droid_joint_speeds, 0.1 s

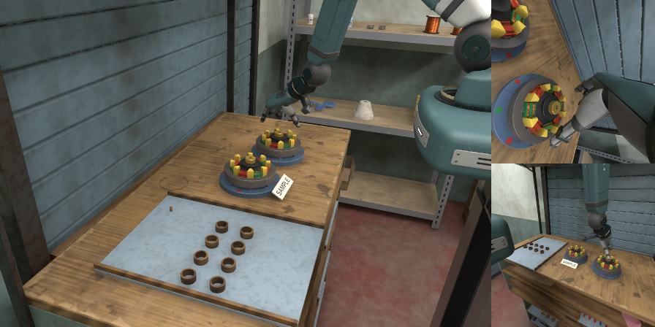R joints 34 49 117 -30 -41, 506 -314 119, -2 -46 -89, 100 -4 0, 73, tips 15 -13 123, 16 106 124, 6 44 80. Torso joints 784. Base. Camera 270 846 571, 25 -85 -46, -95 -30 3

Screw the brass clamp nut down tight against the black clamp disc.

[0.00, 0.00, 0.00, 0.00, 0.00, 0.25, 0.000, 0.000, 0.000, 0.000, 0.000, 0.000, -0.002, -0.006, -0.042, 0.000, 0.000, 0.000, 0.00]
